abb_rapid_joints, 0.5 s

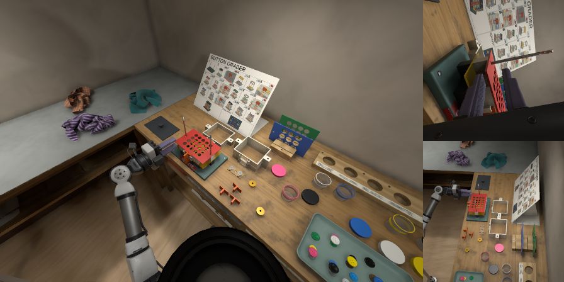R joints -109 27 66 107 76 70 -28, 674 249 85, 83 -55 -4, 3 -2 100, 25. Torso joints 601. Base. Head 10 47. Camera 249 13 592, 67 11 -73, 17 -99 0
MoveAbsJ [-109.2,26.9,66.3,107.0,75.5,69.9,-28.4], vmax, fine, tool0;
g_MoveTo 25.2;
Set_torso [601.0];
Set_base [0.0,0.0,0.0];
Set_head [9.7,47.1];

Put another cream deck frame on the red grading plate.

MoveAbsJ [-98.9,50.1,69.2,120.0,93.3,70.1,-64.1], vmax, fine, tool0;
g_MoveTo 27.6;
Set_head [9.8,47.0];
